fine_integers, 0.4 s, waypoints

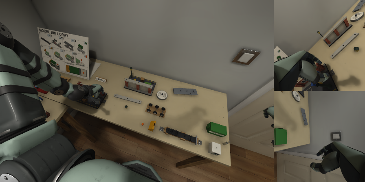R 475 -397 1111, 21 -42 -88, 90 43 1, 15, tips 13 20 105, 13 59 105, 5 36 63, -9 34 55. L 411 358 971, 5 -7 -100, -99 -11 -4, 22, tips 12 -16 105, 13 -63 106, 5 -37 62, -8 -34 55. Base. Head 21 55. Camera 122 26 1567, 54 20 -82, 35 -94 0
47544,-39693,111092,14494,22766,-3502,1479,1268,2017,10456,1310,5873,10538,527,3639,6250,-855,3405,5523,41052,35821,97105,23230,-20794,1284,2151,1233,-1571,10472,1283,-6268,10588,503,-3696,6247,-849,-3354,5530,0,0,0,3606,9514

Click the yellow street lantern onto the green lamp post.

47532,-39704,111093,14494,22765,-3494,1438,1258,1969,10455,1303,5787,10541,525,3648,6270,-853,3405,5533,42399,30914,96523,19476,-26184,-942,2146,1244,-1598,10472,1275,-6277,10585,499,-3693,6253,-849,-3354,5541,4,19,-2,3613,9514
